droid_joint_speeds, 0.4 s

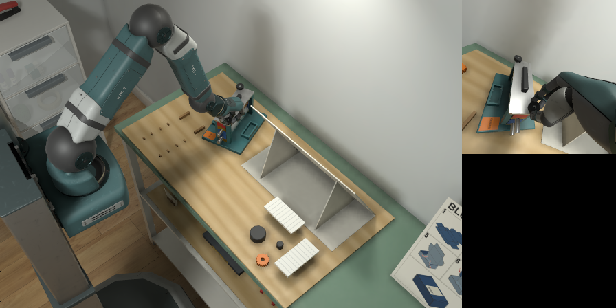R joints -10 48 117 -24 17, 576 113 144, 2 18 -98, 100 -6 1, 14, tips 9 29 123, 22 59 127, 3 56 124. Torso joints 855. Base. Camera -61 -895 1467, 33 52 -78, 83 -56 -2

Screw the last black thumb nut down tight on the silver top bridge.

[0.02, 0.00, 0.04, -0.07, 0.18, 1.00, 0.004, 0.000, 0.000, 0.000, 0.000, 0.000, 0.000, 0.002, 0.002, 0.000, 0.000, 0.000, 0.000]
